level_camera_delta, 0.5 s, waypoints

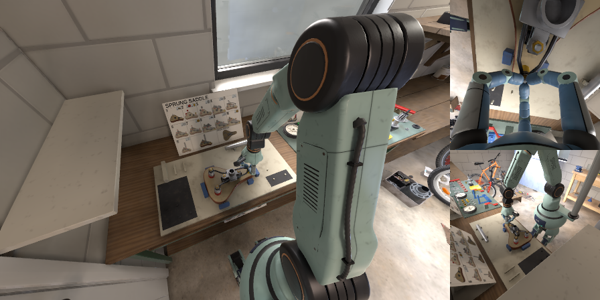R 118 621 394, 0 100 0, -14 0 99, 7, tips 0 -12 132, 10 6 132, -11 5 132. Base. Head -22 51. Camera 709, 0 77 63, 100 0 0

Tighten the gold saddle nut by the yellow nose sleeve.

R500500500500501500505t500496500i503501500m497502500 E500500
